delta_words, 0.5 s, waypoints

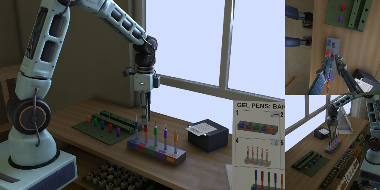R 8 505 1132, 0 100 0, 26 0 97, 19. Camera 644, 0 34 94, 100 1 0

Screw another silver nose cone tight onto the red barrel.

R right 1 near 1 ccw 50
